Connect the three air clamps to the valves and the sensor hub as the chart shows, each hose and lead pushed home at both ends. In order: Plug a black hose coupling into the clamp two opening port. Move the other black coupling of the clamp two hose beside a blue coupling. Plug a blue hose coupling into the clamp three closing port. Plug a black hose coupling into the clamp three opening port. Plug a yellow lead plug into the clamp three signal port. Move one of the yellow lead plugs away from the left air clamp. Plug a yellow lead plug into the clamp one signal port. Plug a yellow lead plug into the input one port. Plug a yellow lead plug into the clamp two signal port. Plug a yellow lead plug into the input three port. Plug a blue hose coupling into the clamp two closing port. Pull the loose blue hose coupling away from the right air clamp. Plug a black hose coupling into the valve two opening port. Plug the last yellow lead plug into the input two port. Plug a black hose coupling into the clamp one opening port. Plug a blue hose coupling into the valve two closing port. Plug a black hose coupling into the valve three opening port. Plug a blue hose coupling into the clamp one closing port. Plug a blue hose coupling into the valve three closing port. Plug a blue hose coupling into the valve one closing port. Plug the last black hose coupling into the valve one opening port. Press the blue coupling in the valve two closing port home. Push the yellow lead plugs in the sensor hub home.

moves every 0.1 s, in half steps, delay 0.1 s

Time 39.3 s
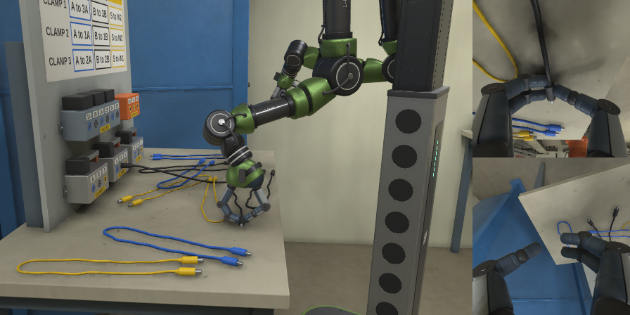C514 R534551656462592508478500402026t500478629i512521631m488521631e634510611 L504598485496598481598500479006t500510628i512487631m488487631e565512527

L501492480
L499490468
L498490454
L498492443
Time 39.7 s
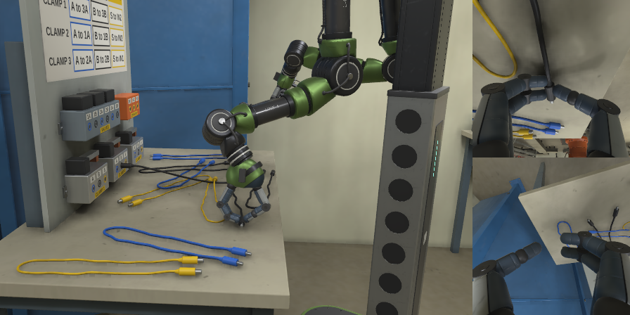C514 R534551656462592508478500402026t500478629i512521631m488521631e634510611 L504597482496598481598500480006t500510628i512487631m488487631e563512527

L499496439
L499502439
L500506449
L498508460
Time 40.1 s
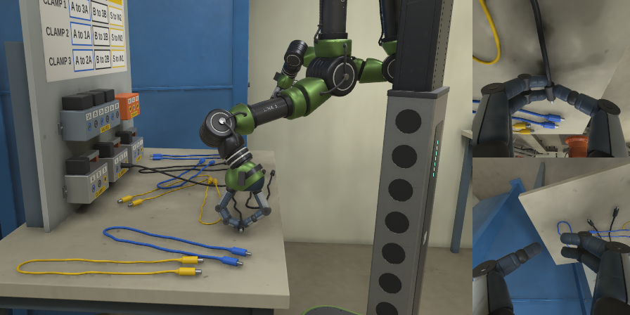C514 R534551656462592508478500402026t500478629i512521631m488521631e634510611 L503596472496598481598500479006t500510628i512487631m488487631e559513526

L501508474
L501506485
hold
hold
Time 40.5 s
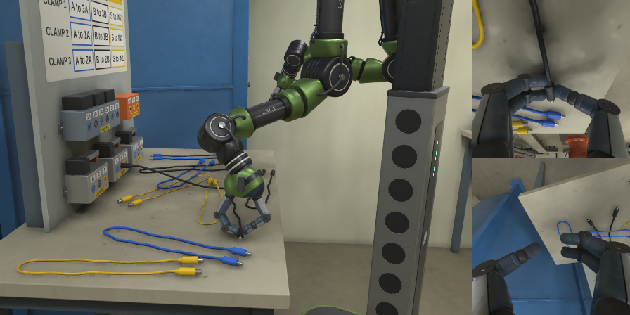C514 R534551656462592508478500402026t500478629i512521631m488521631e634510611 L503598468496598481598500479006t500510628i512487631m488487631e557513525

hold
R502490499 Li500507496
R502478499 Lt500499498i500502497m500502497
R502458499 Lt500508501i500494499m500494499
R502440499 Lt500515502i500489500m500488500
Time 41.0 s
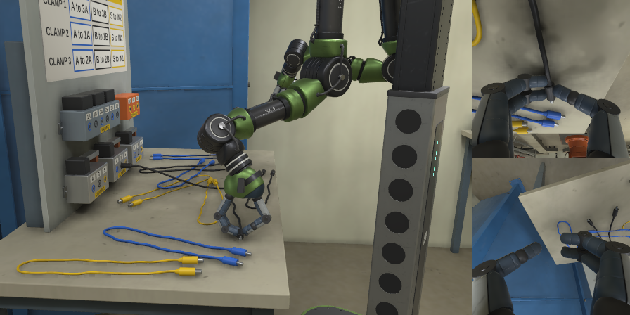C514 R534549656462592508478500402026t500478629i512521631m488521631e634510611 L503598468496598481598500479007t500511628i512487630m488487630e557513525

R502428499 Lt500515502i500488500m500488501
R502426499 Lt500510501
R502438499 L500494500t500504500i500496500
R501454502 L500486500
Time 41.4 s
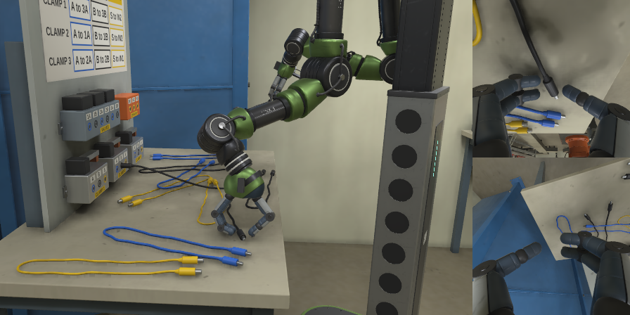C514 R534538656462592508478500402026t500478629i512521631m488521631e631511611 L503598468496598481598500479034t500526629i512475630m488476631e557513525

R501472502 L496474508500504500500
L492462518503510501500
L480452539506522504500
L468446563511536507500t500496500i500504500m500504500
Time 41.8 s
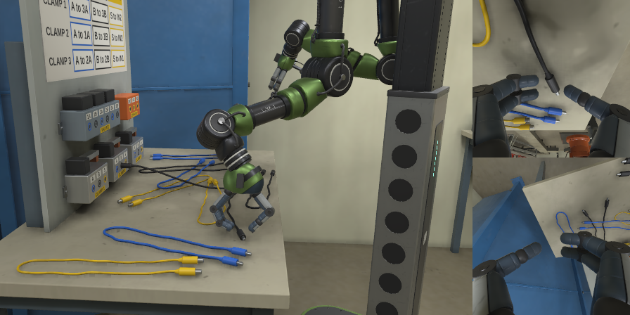C514 R534534656462592508478500402026t500478629i512521631m488521631e630511612 L502594469495598481597501477035t500526629i512475630m488475631e559513526

L457446592515552507500t500498499i500501499m500502499
L447450613518566508500t500494497i500504498m500505498
R502500499 L446452626518574508500t500499500i500501500m500501500
L449454634519580510500t500495498i500504499m500504499
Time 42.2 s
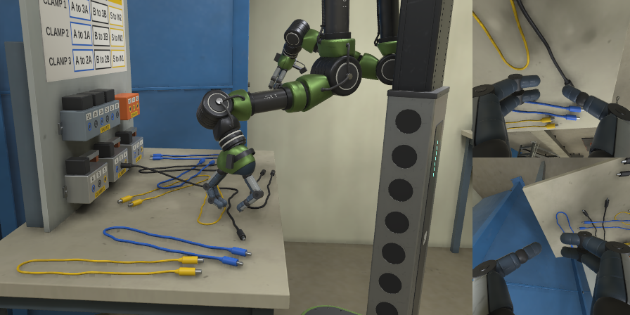C514 R534534656462592508478500402026t500478629i512521631m488521631e629511612 L494585484487599492586507450028t500522628i512477629m488478630e566512527

L454454636518582508500t500500502i500501501m500500501
L458456637518584508500t500497500i500502500m500503500
L460456636517584506500t500502502i500500501m500499501
L464456635515584507500
